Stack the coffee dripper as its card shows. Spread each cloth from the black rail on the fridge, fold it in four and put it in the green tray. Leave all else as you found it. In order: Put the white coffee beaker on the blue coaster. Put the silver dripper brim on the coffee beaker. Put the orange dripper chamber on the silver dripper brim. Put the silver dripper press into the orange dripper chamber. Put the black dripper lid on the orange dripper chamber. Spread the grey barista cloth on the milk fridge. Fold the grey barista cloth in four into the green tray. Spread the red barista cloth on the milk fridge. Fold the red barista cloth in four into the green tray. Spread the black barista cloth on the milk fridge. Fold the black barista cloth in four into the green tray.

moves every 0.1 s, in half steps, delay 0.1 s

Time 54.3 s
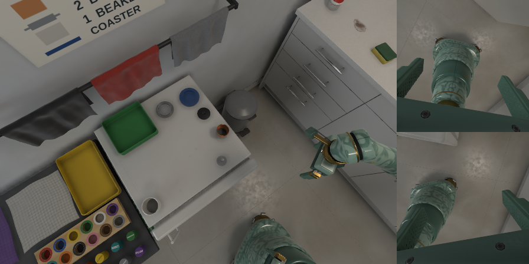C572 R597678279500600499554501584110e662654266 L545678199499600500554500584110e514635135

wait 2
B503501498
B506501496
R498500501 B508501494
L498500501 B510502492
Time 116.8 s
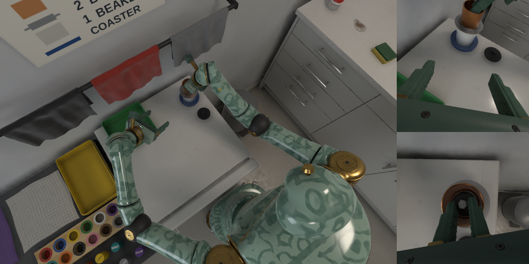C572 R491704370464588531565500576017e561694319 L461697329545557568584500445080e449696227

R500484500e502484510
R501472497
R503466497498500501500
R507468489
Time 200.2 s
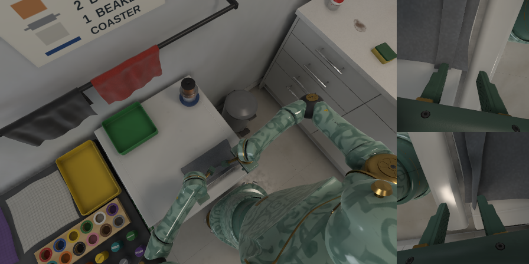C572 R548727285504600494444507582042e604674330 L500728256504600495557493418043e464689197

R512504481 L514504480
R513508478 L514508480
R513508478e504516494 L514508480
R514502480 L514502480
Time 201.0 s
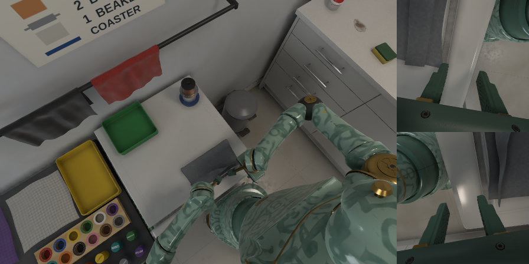C572 R553726277504600494444507582042e604675329 L506727248504600495557493418043e463688193

L502494499
R502498499
hold
hold
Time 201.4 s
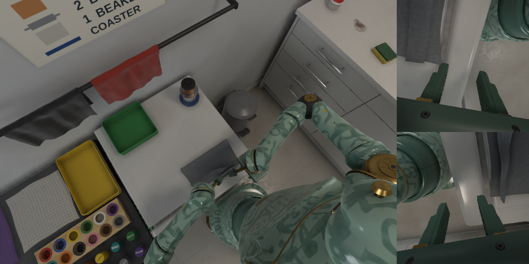C572 R553726277504600494444508582042e603674330 L506726248504600495557493418043e463688194

R500500500
hold
hold
R500490500501498502500 L500488500
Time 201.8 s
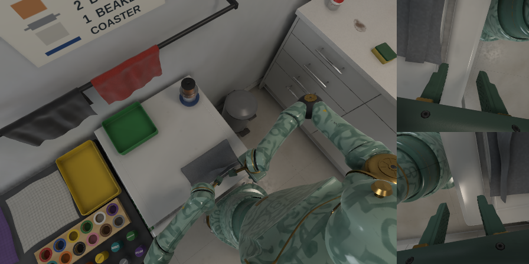C572 R553726277505600494444508582042e603674330 L506726248504600494557493418043e463688194

R496482499 L499480503
R484484504 L494482513
R471490508 L489488523e499496522
R462494512 L486494531e502500523
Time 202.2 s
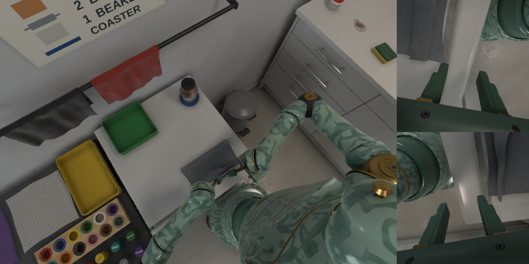C572 R551723277504600494443507582042e600672330 L505723250504600495556493418043e461686197

R457498511 L481498537e504502522
R457500511 L480500539e504502524
R458500513 L482502538e506504523
R458502513 L484508533e509508518
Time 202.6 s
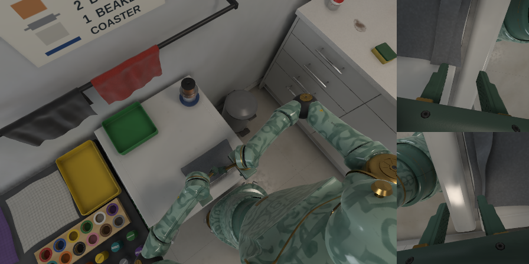C572 R541723280504600494443507582042e595671328 L501723258504600494556493418043e462686203

R459504511 L488516526e512514510
R472512506 L494524513e515520501
R484520504 L497528503501500502500e519522493
R494520502 L500524500
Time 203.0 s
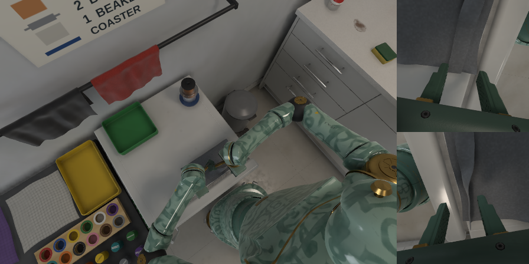C572 R533725282504600494443507582042e592673325 L499727263504600494556493418043e465690203

R498516501 L502518499
R500510500
hold
hold
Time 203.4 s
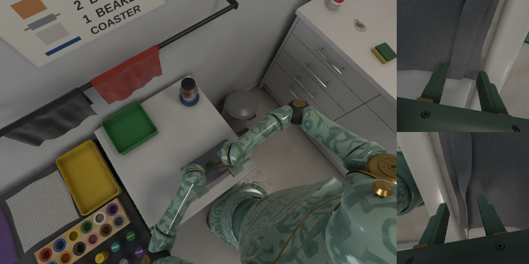C572 R533728282504600494443507582042e592675324 L499731263504600494557493418043e467692202

hold
R501506497 L500508500
R503510497 L500514500
R505512496 L502514499
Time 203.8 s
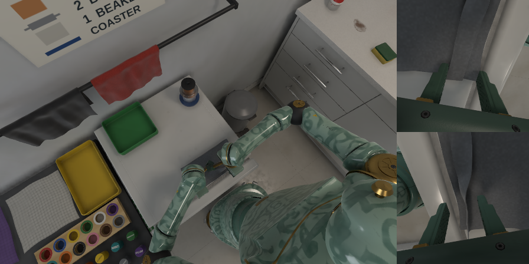C572 R533729282504600494443507582042e592676324 L498733263504600494557493418043e468693202

R505510496 L502510499
R503508497 L500508500
R502506495
R502504495
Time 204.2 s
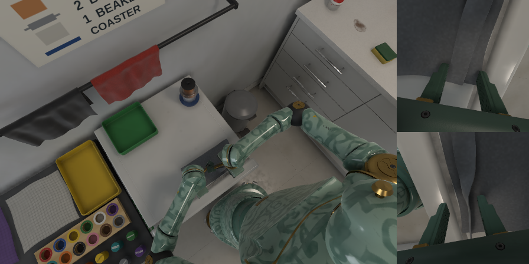C572 R534731281504600494443507582042e593677323 L499734263504600494557493418043e469694201

R503502497 L501502497
hold
R503500497 L504500494
R502500495 L505500492
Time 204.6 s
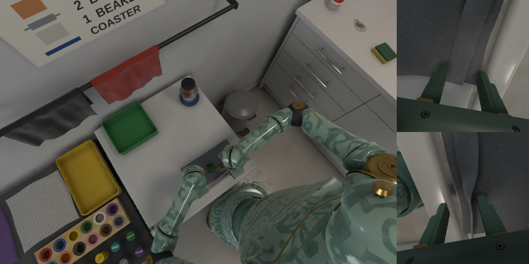C572 R534732281504600494443507582042e593677323 L499734263503600494557493418043e469694201

R502500495 L504500492
R504498494 L504498494
R504498494 L504498494
R504500494 L504496494
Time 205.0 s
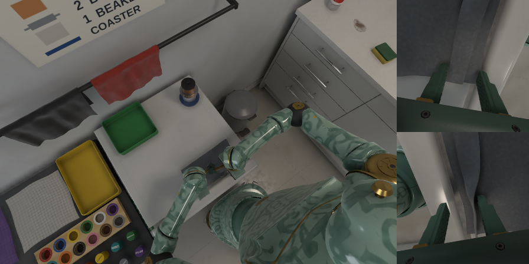C572 R535732280504600494443507582042e593678323 L500734261503600494557493418043e468694200

R504500494 L504494494
R504498494 L503490497
R504498494 L503488497
R504500494 L503490497
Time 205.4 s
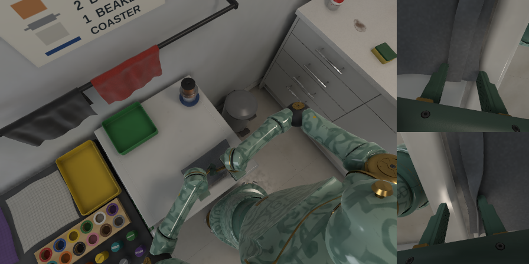C572 R536732279504600494443507582042e593678323 L500732260504600494557493418043e467693200

R504500492 L504490494
R504500492 L505488492
R505498492 L505490492
R507498491e501506497 L505492492
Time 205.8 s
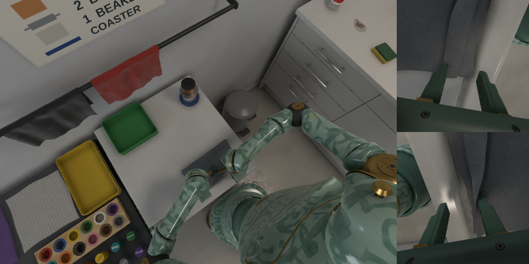C572 R537732277504600494443507582042e593678323 L501730259504600494557493418043e466691200

R507500491 L509494488
R507500491 L511498483e502504489
R507500489 L511502483e506508487
R507500489 L511506483
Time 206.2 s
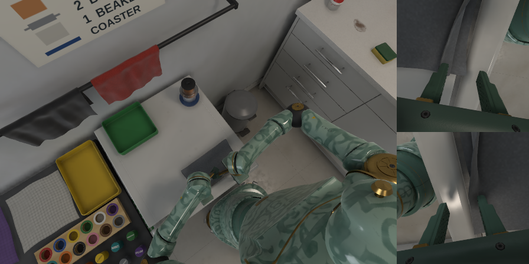C572 R538732275504600494443507582042e593679323 L503729256504600494556493418043e466691198

R507500489 L513510483
R509498488 L513508483
R510498486 L511508483
R508498487 L511504483
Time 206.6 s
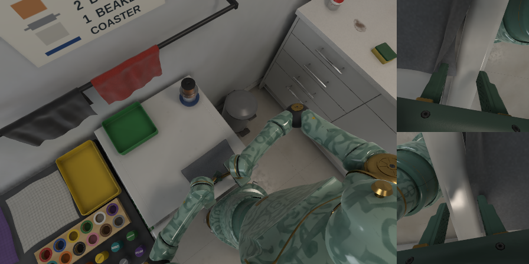C572 R540732272504600494443507582042e593679322 L506732252504600494557493418043e467693195

R507494489 L512498485
R505480492 L509482488
R504470494 L505470492
R503478497 L502478495
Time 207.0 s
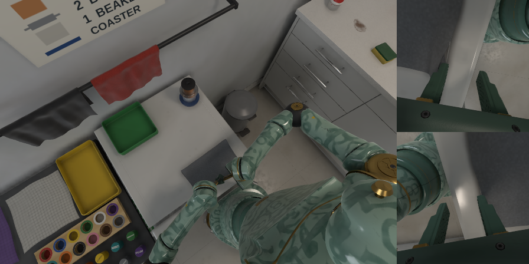C572 R541727270503600494443507582042e592676323 L508728249503600495557494418043e465690196

hold
R500498500
hold
hold
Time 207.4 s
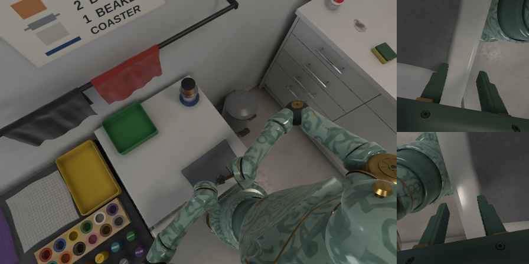C572 R541727270504600494443507582042e591675324 L508727249504600494557493418043e464690196

hold
R499498504500496500500 L501498502500494500500
R497498514501492502500 L501496502500490500500
R496498523503486501500 L501496504503486501500
R493496528503480501500 L501494504503480501500e501502502
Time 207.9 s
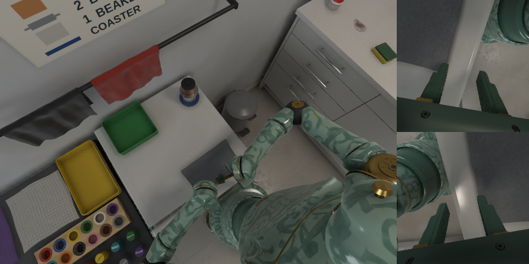C572 R541727272503600495439506579042e592675324 L508727250504600495561493421043e464689196

R492494537501474502500e515504505 L501494504501474502500
R490494544501470502500e517504506 L500494506501470504500
R489494546503468501500e515500505 L501492508501468504500
R489492546503466503500 L501492508503466503500
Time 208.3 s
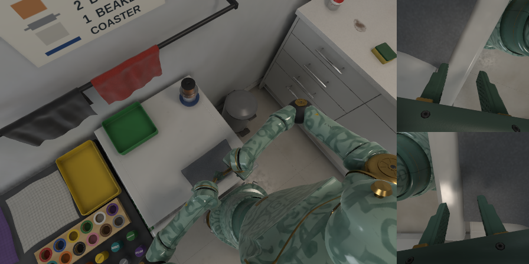C572 R539726281503600496424505565042e595675326 L508726251503600497576496435043e463688198

R489492546503466503500 L501492508503466503500
R489494546503468503500 L502492506501466502500
R488494549503468503500 L503492508501466502500
R487494545503466501500 L503494509501468502500
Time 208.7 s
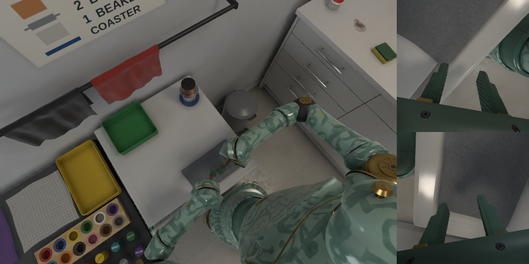C572 R536724292501600499410502544042e598675327 L508724253501600499591499458043e462686201

R483494536501466502500 L507496512501468502500e502500518
R480496526501468502500 L510496516500468500500
R476498517501468502500 L513498519500466500500
R471498508501466502500 L513498519500466500500
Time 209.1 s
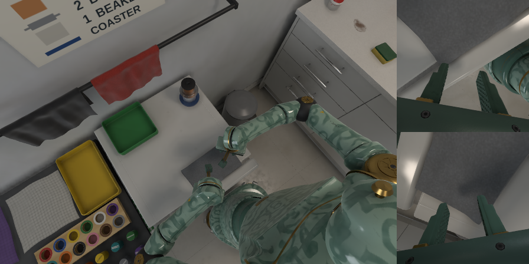C572 R531723299500600500402500519042e597675327 L510723256500600500598500482043e462685206

R472498504502466499500e477510485 L512498517500468500500
R470498506502468499500 L512498517500468500500
R470500506500468500500 L511498517500466500500
R470500505501466502500 L511498519500466500500e506500521
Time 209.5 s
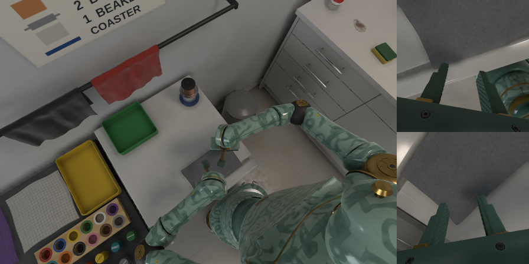C572 R525723301501600500400501493042e592677323 L513723260500600500600500508043e462684212

R472500504501466502500 L513498519500468500500
R471500502500468500500 L515498518500468500497
R469500496500470500500 L516500520500468500497
R471500491501472502500 L519500523500472500500
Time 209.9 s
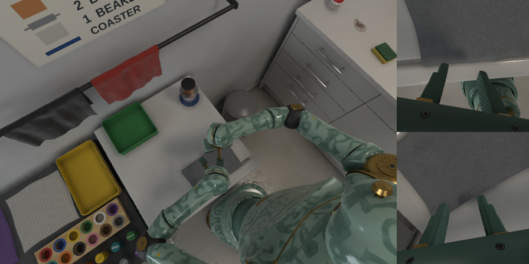C572 R518723301501600500405501468042e586677319 L515723265500600500594500534040e464683218

R472502482501474502500 L522500526500476500500
R472502476500478500497 L525502527500478500500e520508531
R477502477500482500500 L522502524502482499500e518508525
R481502482501486502500 L518502519502486499500e514504521
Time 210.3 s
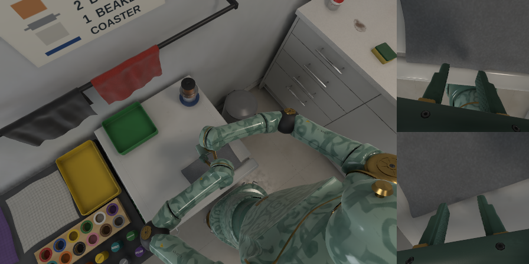C572 R511724297501600500413501450039e580678315 L520724271500600499586500550040e467684225

R486502486501490502500 L514502514500488500500
R490500489500492500500 L510500511500492500500
L506500504
hold
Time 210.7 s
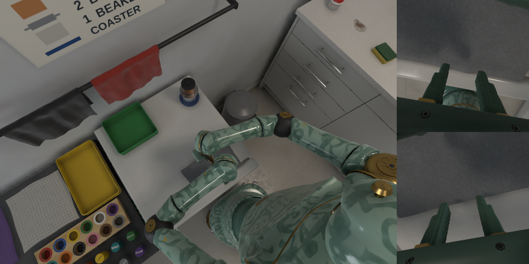C572 R508724295500600500417501444039e578678313 L523724274500600500582500557040e469684228

L502500499
hold
R502502499
R501510497 L500508500
R499518498 L500520500
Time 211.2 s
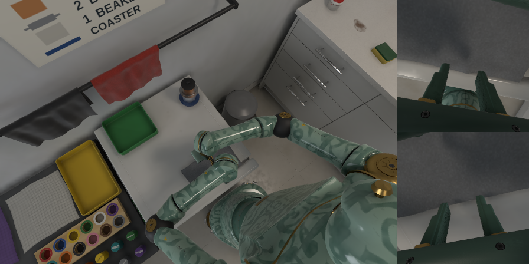C572 R509725295500600501417500444039e578678313 L523724274500600500582500557040e469684227

R500526500 L500528500
R502530499 L498530501
R501530497498498501500 L500528500
R502528499 L500526500
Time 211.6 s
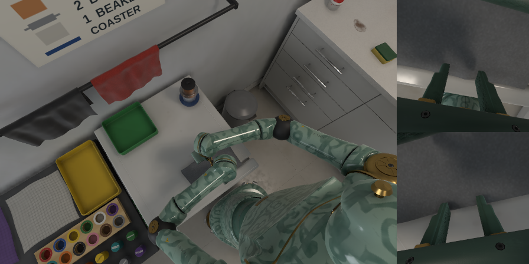C572 R508732294500600500418500443039e579682310 L523732274500600500582500557040e472689224

R502520499 L501520502
R502514499 L500514500e509516490
L500506500
hold
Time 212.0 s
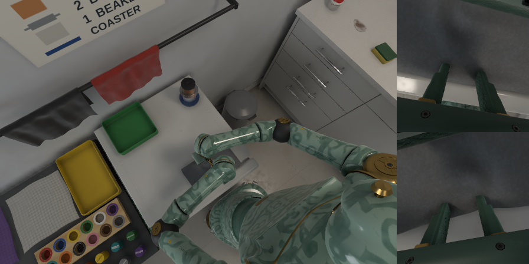C572 R509734294500600500418500443039e579683310 L523735274500600500582500557040e473692223

hold
hold
R500506500 L500504500
R500506500500500500496 L500506500500500500497
hold
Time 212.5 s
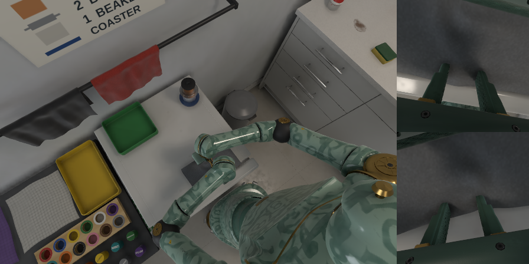C572 R508734294499600500418499443035e580683310 L523735274500600500582500557037e473692223

L499504498500498500497
hold
L499504498500500500500
R502506499501500497496 L499504498500500500497
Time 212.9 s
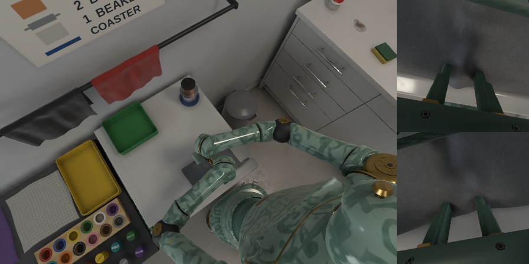C572 R508734294499600500418499443032e580683310 L523735274500600500582500557031e473692223

hold
hold
R503506501500500500496 L500506500500500500497
hold
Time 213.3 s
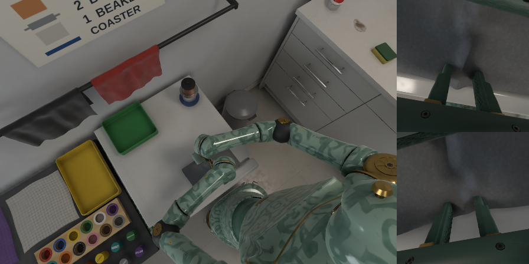C572 R508734294499600500418499443028e579683310 L523735274500600501582500557029e473692223

hold
hold
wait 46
R503506501499500498495 L499504498498500501497
hold
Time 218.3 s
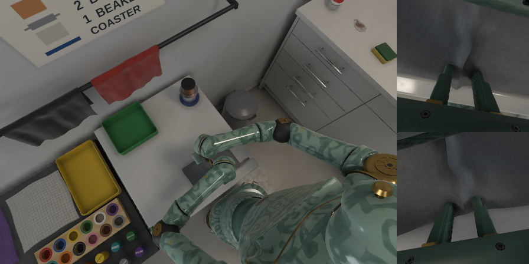C572 R508734294499600500418499443028e580683310 L523735274500600500582500557026e473691223

L500506500500500500497
hold
R503506501501500497496 L499506498500500500497
hold
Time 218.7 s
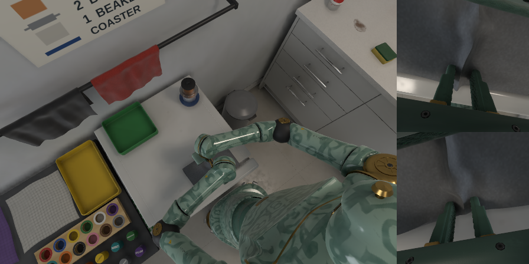C572 R508734294499600500418500443020e579683310 L523735274500600501582500557020e473692223

R503506501500500500495 L499506498500500500497
hold
L500506500497500499497
hold
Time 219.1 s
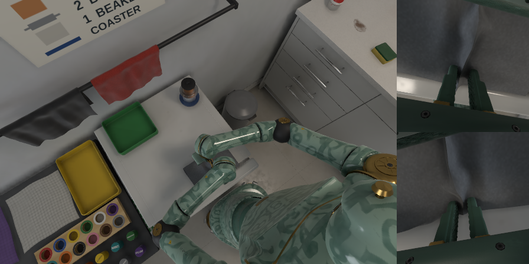C572 R508734294499600500418499443015e580683310 L523735274500600500582500557015e473692223

R503506501499502498492 L499506498500500500497
R503506501499502498492
L499504498500500500497
hold
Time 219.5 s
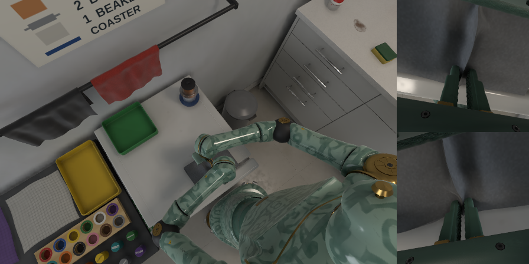C572 R508734294499600499418499443007e580683310 L523735274500600501582500557009e473692223

L500506500500500500497
hold
hold
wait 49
R503492503501500497500 L499490498498500501500
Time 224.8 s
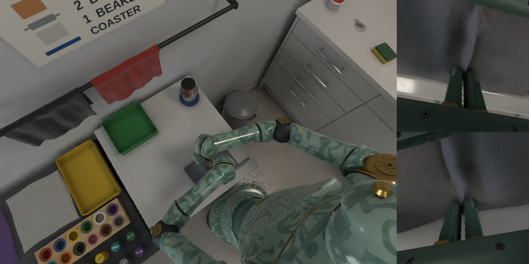C572 R508734294499600499418499443007e580683310 L523735274500600501582499557005e473692223

R501476504 L499472498
R499454503 L500450500498502501500
R499436503499500498495e490470512 L498434501
R496426506499502498500 L495428504500502500500
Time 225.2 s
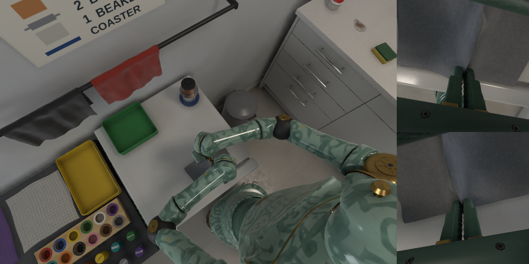C572 R509725295501600500418500443002e578679312 L522725274500600500583500556005e469684228

R492424507497504499500 L492426507503504501500e479444529
R491432512497506499500 L488432509501506504500e482446528
R493440515496508499500 L485440512499510504500e485448524
R494460517494514502500 L483460512498516507500
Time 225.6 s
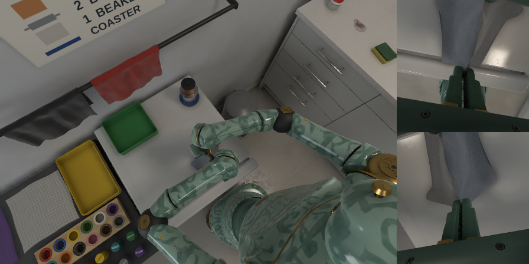C572 R507710298501600498415500447002e575669316 L520710276498600502585501552005e465671233

R495480521494520506500 L481480513497520510500
R496492523493524511500 L479492514495522510500
R496496525494524513500 L478496515496524512500
R498498524496524512500 L476498517496524512500
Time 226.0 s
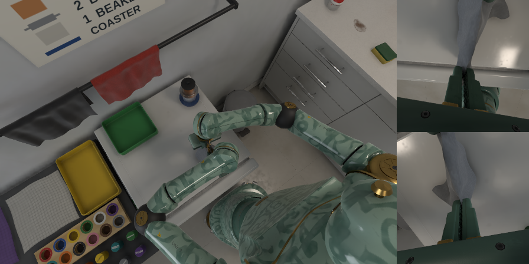C572 R506707303493600493408491462002e579669319 L515707280490599499592510537005e465667236

R497498522496526512500 L476498517496524512500
R497498520496526512500 L476498517498526513500e499482509
R497498522498524511500 L476498517498526513500e497476510
R497498522498524513500 L478498516498524513500e496478508
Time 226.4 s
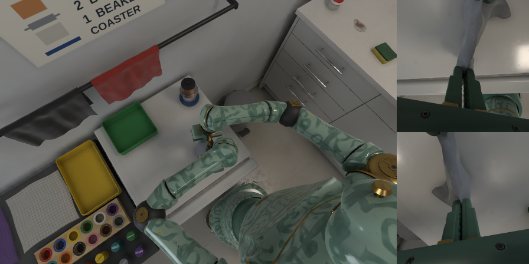C572 R505706308483598492404482481002e584671321 L509707283480598500596520518005e465663239

R497498520498526513500 L476496517500524513500e499488504
R497498520498526513500 L476496517500526513500e499490503
R499498520500524513500 L477498519500526513500e497488503
R498498518500524513500 L475498520500524513500
